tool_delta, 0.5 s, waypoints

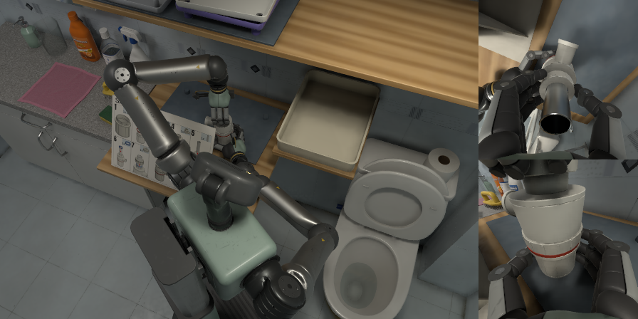R -110 1293 982, -32 22 92, 94 -2 33, 61, tips 0 -44 145, 23 37 147, 0 34 146, -23 34 146. L -118 1182 988, 0 100 0, 5 0 100, 47, tips 0 31 144, 23 -26 146, 0 -34 147, -23 -26 146. Base. Camera 1339, -4 83 55, 100 4 0

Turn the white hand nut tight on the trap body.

R500500500500500500485t500529495i500482497m500485497r500485497 L499499500500500624485t500490498i500503499m500510498r500503500 B500500500
